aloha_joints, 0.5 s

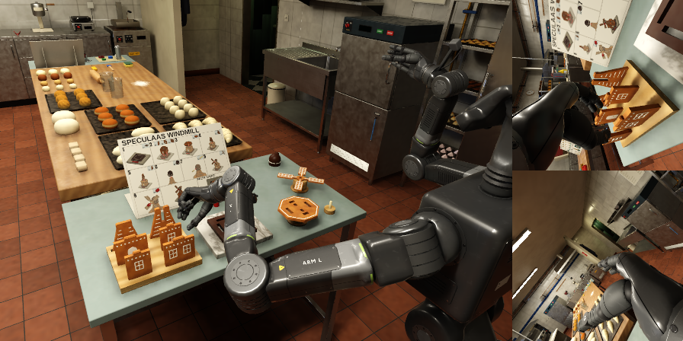R joints 74 9 -9 122 -1 -96 101, 499 -195 615, 85 52 12, 51 -85 9, 96, tips 15 -12 123, 21 106 124, 4 106 125, -13 107 122, -28 104 102. L joints 54 59 -44 96 24 -82 12, 546 495 167, 0 64 -77, -100 -1 -1, 40, tips 15 -19 124, 24 -74 126, 7 -74 125, -10 -40 66, -21 -39 60. Torso joints 334. Base. Camera -274 781 812, 74 -47 -48, -52 -85 4
[0.948, 1.026, -0.775, 1.670, 0.424, -1.432, 0.202, 0.42, 0.015, -0.019, 0.124, 0.024, -0.074, 0.126, 0.007, -0.074, 0.125, -0.010, -0.040, 0.066, -0.021, -0.039, 0.060, 1.284, 0.163, -0.156, 2.124, -0.020, -1.671, 1.764, 1.00, 0.015, -0.012, 0.123, 0.021, 0.106, 0.124, 0.004, 0.106, 0.125, -0.013, 0.107, 0.122, -0.028, 0.104, 0.102, 0.334, 0.000, 0.000, 0.000]

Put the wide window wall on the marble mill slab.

[0.937, 1.031, -0.828, 1.643, 0.384, -1.388, 0.207, 0.42, 0.015, -0.019, 0.124, 0.024, -0.074, 0.126, 0.007, -0.075, 0.125, -0.010, -0.040, 0.066, -0.021, -0.039, 0.060, 1.283, 0.164, -0.156, 2.125, -0.020, -1.671, 1.764, 1.00, 0.015, -0.012, 0.123, 0.021, 0.106, 0.124, 0.004, 0.106, 0.125, -0.013, 0.107, 0.122, -0.028, 0.104, 0.102, 0.334, 0.000, 0.000, 0.000]
